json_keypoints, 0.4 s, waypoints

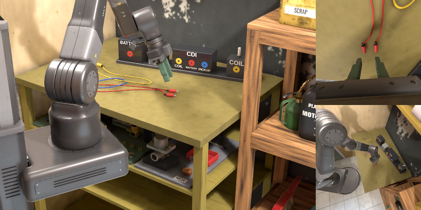R 501 255 76, 26 -25 -93, 69 73 0, 31. Base. Camera -347 -1293 811, 42 80 -43, 89 -46 -1
{"arm": {"points": [469.8, 284.2, 187.7, 483.6, 236.0, 75.7, 518.9, 273.4, 75.8]}, "base": [0.0, 0.0, 0.000]}

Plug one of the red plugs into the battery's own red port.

{"arm": {"points": [462.7, 272.7, 140.8, 476.1, 224.2, 28.9, 511.7, 261.4, 28.8]}, "base": [-0.1, -0.1, 0.000]}
